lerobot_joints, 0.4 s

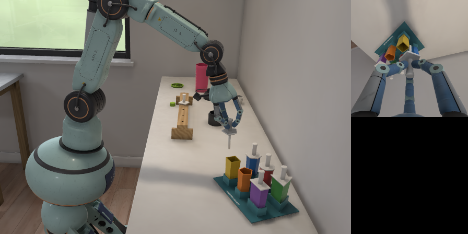R joints 10 6 105 0 43 -52, 488 -94 221, 30 -8 -95, 72 67 17, 10, tips 0 -12 146, 11 7 145, -12 7 145. Torso joints 252. Base. Camera 317 -1156 673, -1 93 -38, 100 3 3
{"j1.pos": 10.4, "j2.pos": 5.9, "j3.pos": 104.8, "j4.pos": 0.3, "j5.pos": 42.8, "j6.pos": -51.8, "grip.pos": 7, "thumb_x.pos": 0.0, "thumb_y.pos": -11.5, "thumb_z.pos": 145.7, "index_x.pos": 11.4, "index_y.pos": 6.8, "index_z.pos": 145.4, "middle_x.pos": -11.7, "middle_y.pos": 7.1, "middle_z.pos": 145.3, "t1.pos": 251.7, "forward.pos": 0.0, "left.pos": 0.0, "turn_left.pos": 0.0}

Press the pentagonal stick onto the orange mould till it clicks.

{"j1.pos": 18.1, "j2.pos": 15.0, "j3.pos": 91.6, "j4.pos": 0.8, "j5.pos": 48.1, "j6.pos": -52.6, "grip.pos": 0, "thumb_x.pos": 0.0, "thumb_y.pos": 2.7, "thumb_z.pos": 137.4, "index_x.pos": -4.9, "index_y.pos": -3.4, "index_z.pos": 134.2, "middle_x.pos": 4.5, "middle_y.pos": -2.9, "middle_z.pos": 135.1, "t1.pos": 251.7, "forward.pos": -0.2, "left.pos": 0.0, "turn_left.pos": 0.0}
